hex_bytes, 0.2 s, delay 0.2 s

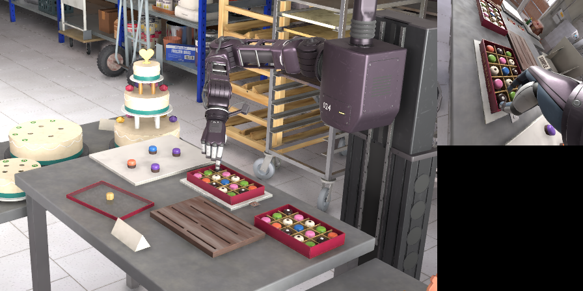R 22 786 1841, 1 100 0, -10 0 -99, 16, tips 12 19 104, 13 59 106, 6 37 61, -9 34 55, -18 33 49. Base. Camera 828, 1 37 93, 100 -3 0

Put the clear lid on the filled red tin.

7FE807740800800800CCB800800800800800800800800800800800800800800800800800800
